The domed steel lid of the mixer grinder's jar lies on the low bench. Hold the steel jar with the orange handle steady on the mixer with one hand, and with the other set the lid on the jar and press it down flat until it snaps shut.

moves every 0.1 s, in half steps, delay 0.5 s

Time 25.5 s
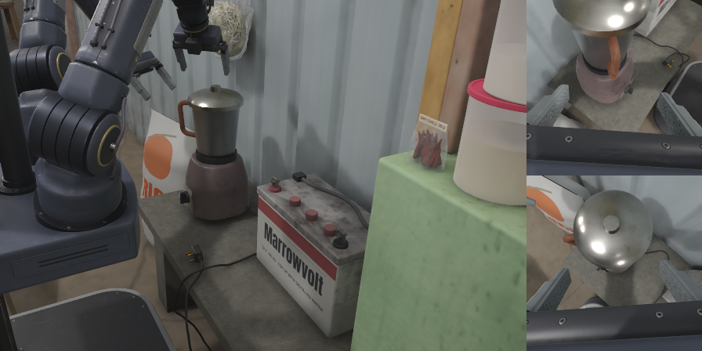C527 R464587572511590543597500475110e456508473 L427614608563571467453501412110e371515576

hold
hold
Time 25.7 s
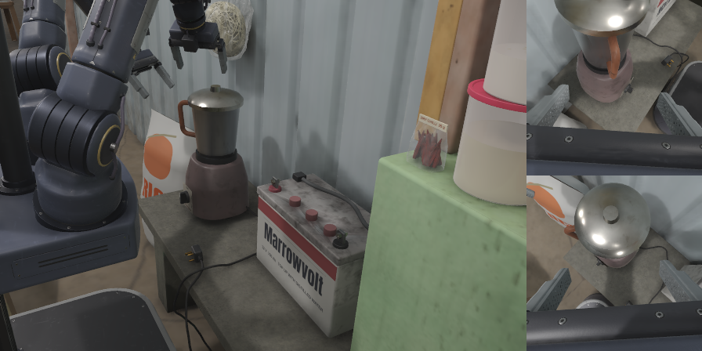C527 R463585568511590543597500475110e455506468 L427613608563571467453501412110e371515576

R498498496
hold
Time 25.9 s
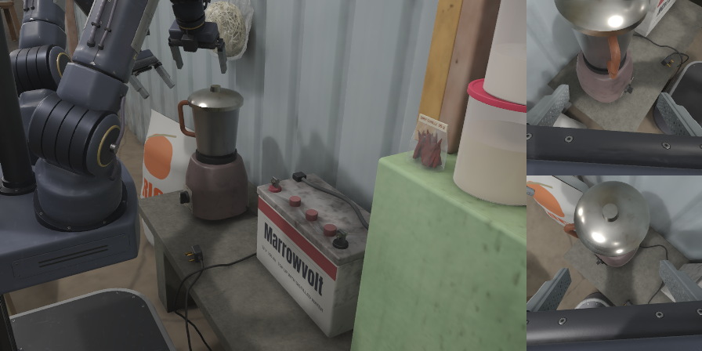C527 R463585567511590543597500475110e456506468 L427613608563571467453501412110e371515576

hold
hold
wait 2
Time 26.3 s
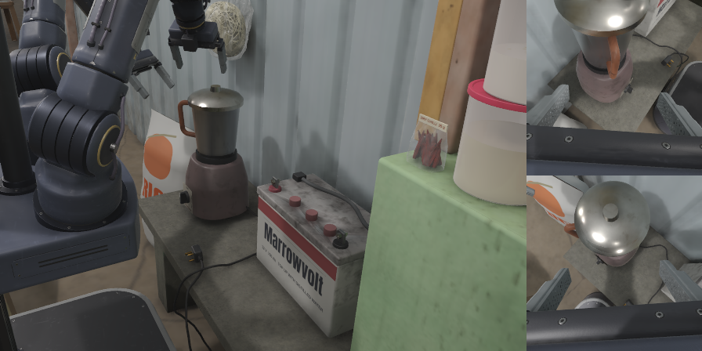C527 R463584567511590543597500475110e456506468 L427613608563571467453501412110e371515576

hold
hold
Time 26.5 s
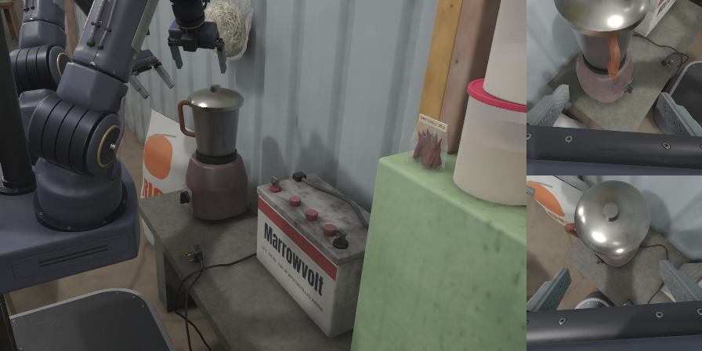C527 R463584567511590542597500475110e456506468 L427613608563571467453501412110e371515576

hold
hold
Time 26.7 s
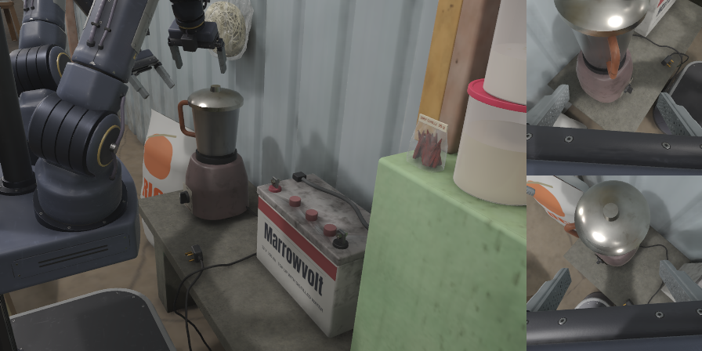C527 R463584567511590543597500475110e456506468 L427613608563571467453501412110e371515576

hold
hold
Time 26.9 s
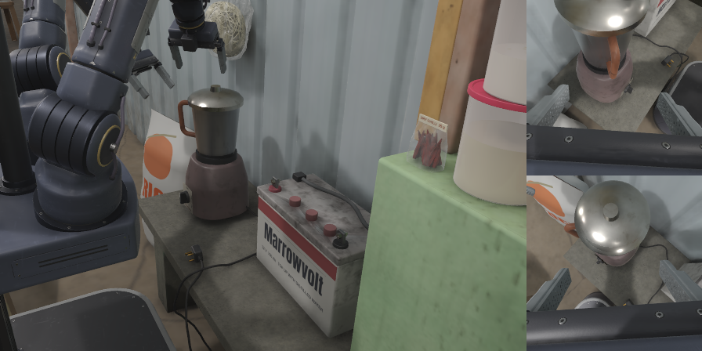C527 R463584567511590543597500475110e456506468 L427613608563571467453501412110e371515576

hold
hold
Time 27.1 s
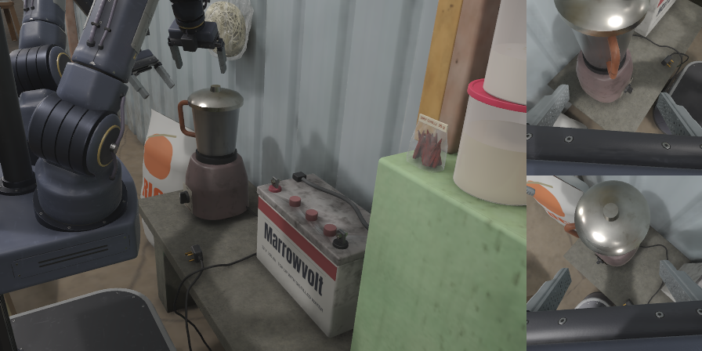C527 R463584567511590543597500475110e456506468 L427613608563571467453501412110e371515576

done
